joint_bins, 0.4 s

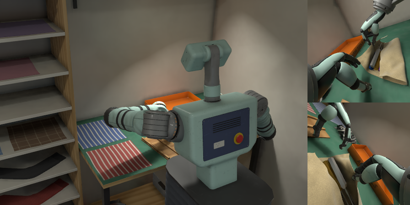R joints 16 42 -8 125 57 -81 40, 481 -244 65, 17 6 -98, 93 31 17, 0, tips 14 33 105, 19 41 105, 4 37 104. L joints 79 30 -80 95 59 -42 70, 476 -114 57, -14 -33 -93, -74 67 -12, 60, tips 13 -3 104, 18 -76 106, 4 -75 105. Torso joints 197. Base. Camera -899 811 1013, 78 -44 -44, -49 -87 2

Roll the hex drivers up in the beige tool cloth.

128 128 128 128 128 128 128 0 128 128 128 128 128 128 128 128 128 160 108 120 113 166 73 153 189 128 128 128 128 128 128 128 128 128 128 128 128 128
